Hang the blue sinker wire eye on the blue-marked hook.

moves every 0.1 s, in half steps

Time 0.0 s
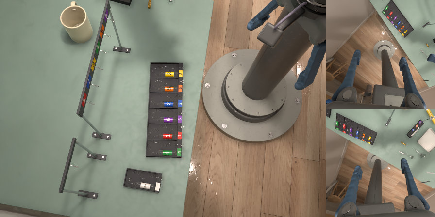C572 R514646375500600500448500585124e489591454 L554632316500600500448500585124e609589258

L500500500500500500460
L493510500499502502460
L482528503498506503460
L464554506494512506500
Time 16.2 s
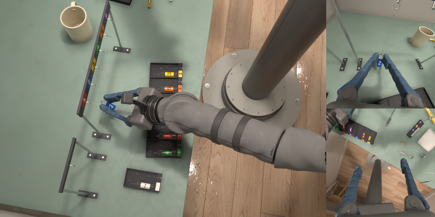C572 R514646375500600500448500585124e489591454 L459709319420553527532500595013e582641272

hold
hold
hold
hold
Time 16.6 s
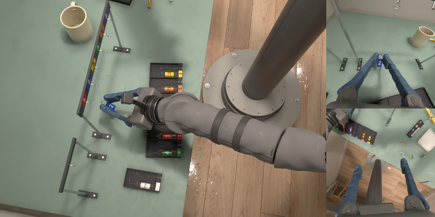C572 R514646375500600500448500585124e489591454 L459709319420553527532500595013e582641272

hold
hold
hold
hold
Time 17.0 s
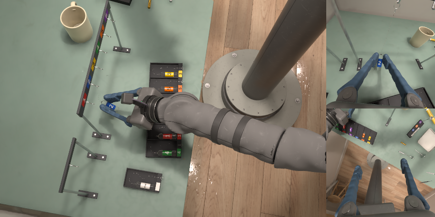C572 R514646375500600500448500585124e489591454 L459709319420553527532500595013e582641272

hold
hold
hold
hold
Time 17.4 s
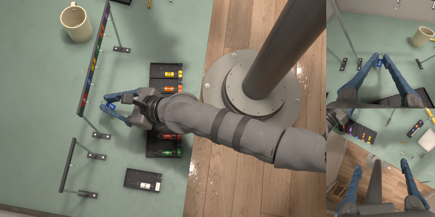C572 R514646375500600500448500585124e489591454 L459709319420553527532500595013e582641272

hold
L500500500500500500540
L500500500500500500540
L500500500500500500540
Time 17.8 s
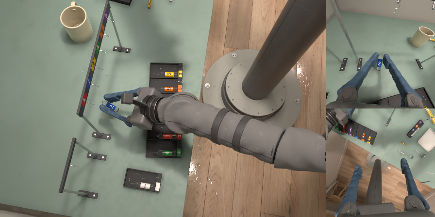C572 R514646375500600500448500585124e489591454 L459709319420553527532500595024e582641272

L500500500500500500540
hold
hold
hold
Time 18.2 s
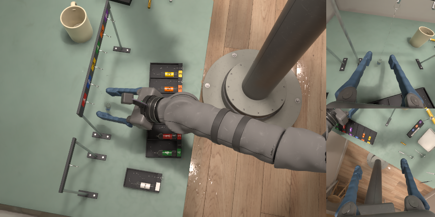C572 R514646375500600500448500585124e489591454 L459709319420553527532500595055e582641272

L508496498
L523490493
L543478486
L561466481
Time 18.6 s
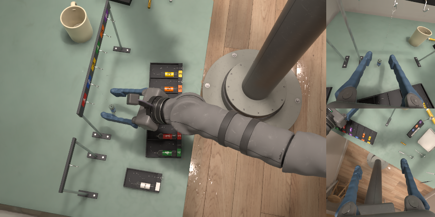C572 R514646375500600500448500585124e489591454 L464707317420553527531500595055e586640270

L576450476
L583438475
L580432476
L571434480
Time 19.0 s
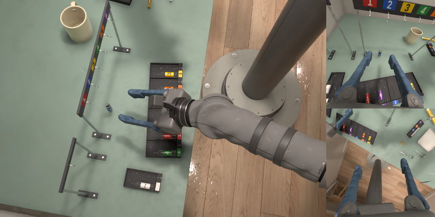C572 R514646375500600500448500585124e489591454 L478696312419553526531500595055e599635260

L557442483
L542452488
L527468493
hold
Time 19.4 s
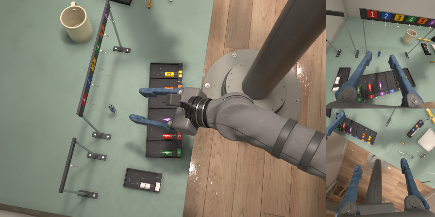C572 R515646375500600500448500585124e489591454 L485688310419553527531500595055e607628256

hold
hold
hold
hold
